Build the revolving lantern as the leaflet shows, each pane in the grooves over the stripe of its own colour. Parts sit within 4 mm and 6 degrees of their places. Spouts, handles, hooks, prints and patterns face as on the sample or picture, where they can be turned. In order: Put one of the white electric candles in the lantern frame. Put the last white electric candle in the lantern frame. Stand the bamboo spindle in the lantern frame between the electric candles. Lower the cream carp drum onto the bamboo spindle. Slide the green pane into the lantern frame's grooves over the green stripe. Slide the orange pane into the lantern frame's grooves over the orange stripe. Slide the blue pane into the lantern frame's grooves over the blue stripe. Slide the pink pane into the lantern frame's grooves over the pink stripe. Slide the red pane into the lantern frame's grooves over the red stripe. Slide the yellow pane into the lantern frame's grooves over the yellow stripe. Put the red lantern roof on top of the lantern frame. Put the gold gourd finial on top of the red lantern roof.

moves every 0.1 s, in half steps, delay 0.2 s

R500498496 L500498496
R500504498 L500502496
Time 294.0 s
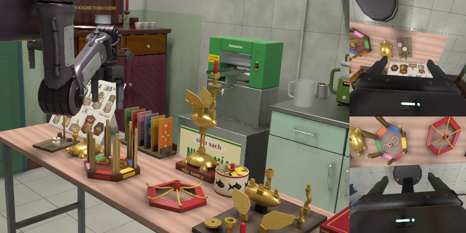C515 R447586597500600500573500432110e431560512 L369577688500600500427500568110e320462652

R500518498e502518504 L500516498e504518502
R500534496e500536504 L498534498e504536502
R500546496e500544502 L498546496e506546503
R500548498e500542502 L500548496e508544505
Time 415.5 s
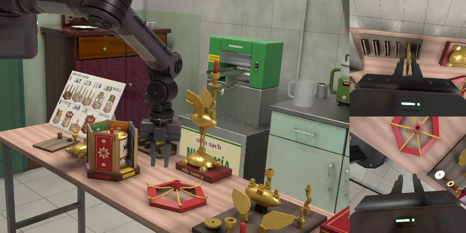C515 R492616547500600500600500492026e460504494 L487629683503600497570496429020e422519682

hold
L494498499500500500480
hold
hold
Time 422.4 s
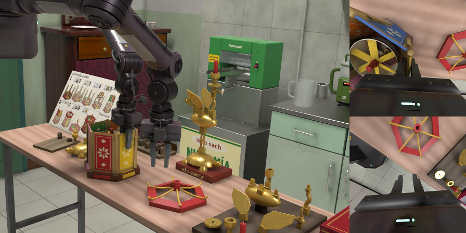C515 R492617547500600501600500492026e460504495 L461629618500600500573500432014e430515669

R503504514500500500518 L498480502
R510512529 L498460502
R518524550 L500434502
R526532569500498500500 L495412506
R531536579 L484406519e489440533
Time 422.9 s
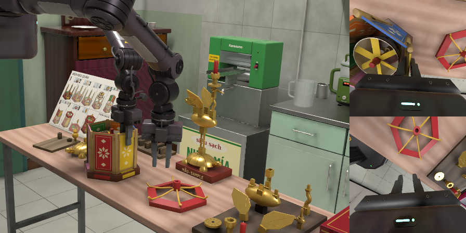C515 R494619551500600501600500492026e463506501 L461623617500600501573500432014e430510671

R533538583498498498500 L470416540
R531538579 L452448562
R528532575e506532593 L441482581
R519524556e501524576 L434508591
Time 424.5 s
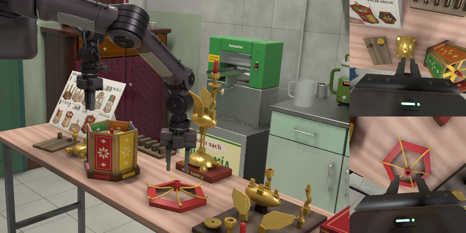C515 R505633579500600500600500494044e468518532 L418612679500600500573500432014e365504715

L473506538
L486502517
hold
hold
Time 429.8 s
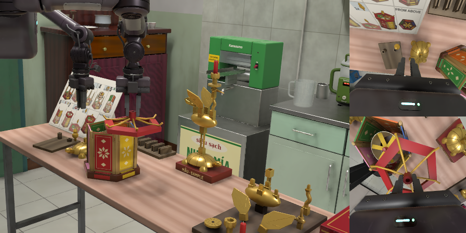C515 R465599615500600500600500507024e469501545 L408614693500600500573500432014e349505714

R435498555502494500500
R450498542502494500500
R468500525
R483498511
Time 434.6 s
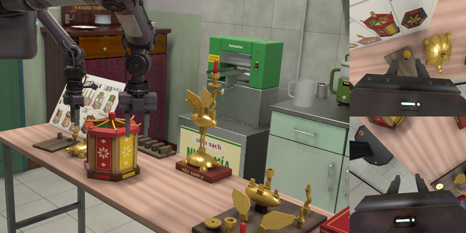C515 R474602566500600501599500512042e463495502 L399634702500600499545500411044e352508714

hold
hold
hold
L498510498e506510499
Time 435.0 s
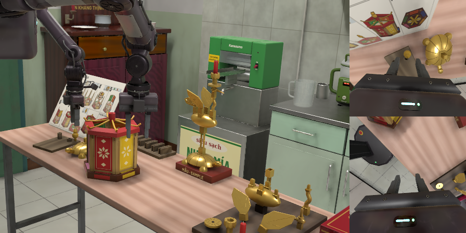C515 R474602566500600500599500512042e463495503 L399635702500600499545500411044e352508714

L498522500502500500500e516514501
L496534500502500500500
L502536500
L498536498
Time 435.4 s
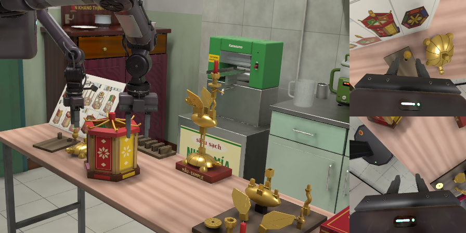C515 R474602566500600500599500512042e463495503 L399637702499600500545500411044e353509714

L498532498e520522498
L498528498
L496522498
L500512498
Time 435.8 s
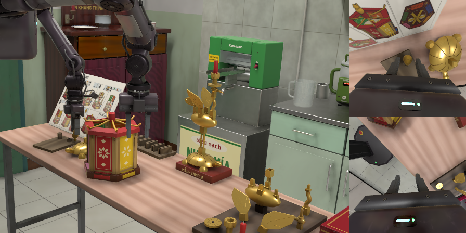C515 R474602566500600500599500512042e463495503 L399646702500600500545500411044e359514714

hold
hold
L498496498500500500460
L498498498500500500460
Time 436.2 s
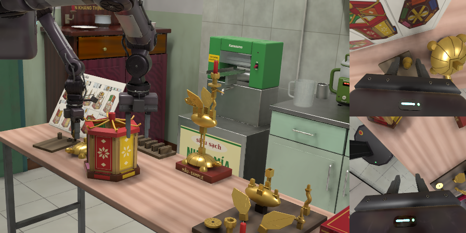C515 R474602566500600500599500512042e463495503 L399649702500600500545500411044e361515714

L498498500500500500460
hold
hold
L498498498500500498466
hold
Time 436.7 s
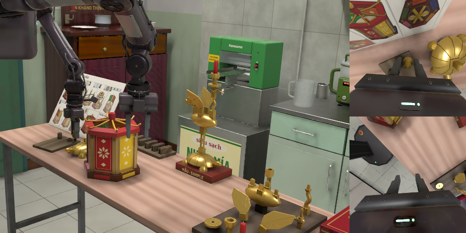C515 R474602566500600500599500512042e463495503 L399649702500600500545500411027e361515714

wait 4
L500498498
hold
hold
hold
L498484498
L498464498
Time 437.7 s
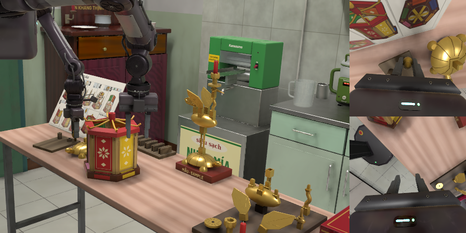C515 R474602566500600500599500512042e463495503 L399649702500600500545500411025e360515714

L501440494
L505420488
L514414475
L526418458
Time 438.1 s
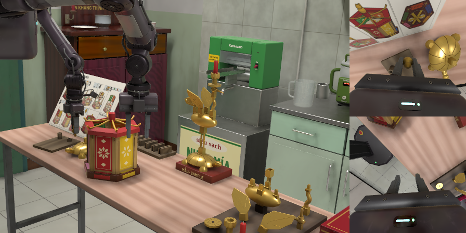C515 R474602566500600500599500512042e463495503 L400641702501600500545500411025e355511714

L537430441
L544442430
L549450424
L549454422
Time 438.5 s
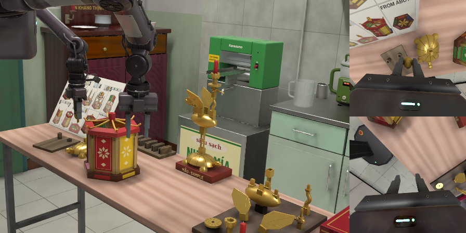C515 R474602566500600500599500512042e463495503 L406623692501600500545500411025e352508714

L549454422e580502501
L547454422e587502495
L547454422e591502490
L547456420500500502500
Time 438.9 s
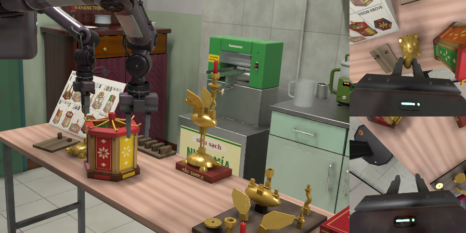C515 R474602566500600500599500512042e463495503 L416614677501600500545500411025e362509714

L549454424
L549454422e599490470
L549454422e604462463
Re501500506 L547454424e604442453
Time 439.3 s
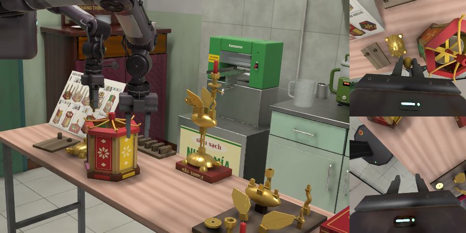C515 R474602566500600500599500512042e463495503 L427604661500600500545500411025e382509712

L547454424e595444442
L547458424e584444439
L544470428e571462440
L540486437e559488443
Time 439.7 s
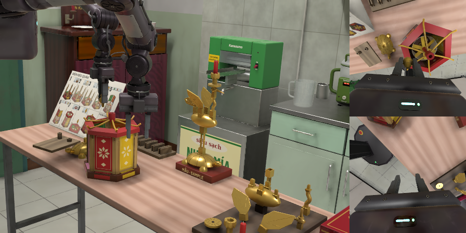C515 R474602566500600500599500512042e463495503 L440593642500600501545501411025e408495699

L524508460
L507524487
L498520500
hold
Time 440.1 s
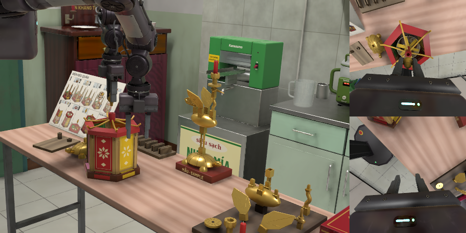C515 R474602566500600501599500512042e463495503 L447592630499600501545501411025e417495691

hold
hold
L498504500
L498510502
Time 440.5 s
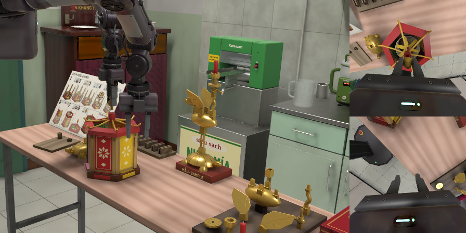C515 R474602566500600500599500512042e463495503 L447594631500600500545500411025e417496691

L498510502500500498500
L498510502
L496510502
L496510500
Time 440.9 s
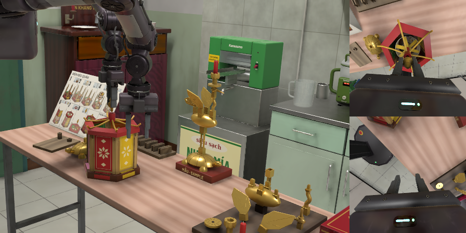C515 R474602566500600501599500512042e463495503 L447596631500600500545500411025e417497691

L498514500
L498516500
L498522502
L498526502
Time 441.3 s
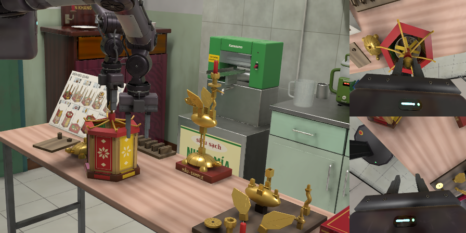C515 R474602566500600501599500512042e463495503 L447598631501600500545500411025e417498690

L498522500
hold
hold
L498506500
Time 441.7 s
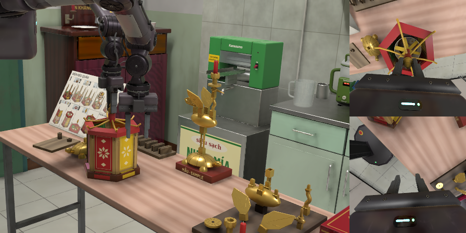C515 R474602566500600501599500512042e464495503 L447600631501600501545500411025e418499690

L498502500500500500519
L498500500
hold
hold
hold
